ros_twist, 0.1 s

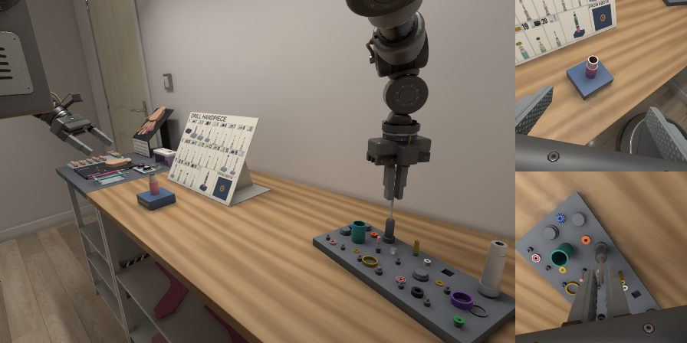R 402 -703 138, 0 0 -100, 29 -96 0, 11. L 542 130 210, 13 -72 -68, -98 -18 0, 110. Camera -221 -543 390, 93 21 -31, 20 -98 -5

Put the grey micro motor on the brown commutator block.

right_twist: {linear: {x: 0.000, y: -0.007, z: -0.100}, angular: {x: 0.00, y: 0.00, z: 0.00}}
right_gripper: {position: 0.011}
left_twist: {linear: {x: 0.000, y: 0.000, z: 0.000}, angular: {x: 0.00, y: 0.00, z: 0.00}}
left_gripper: {position: 0.110}
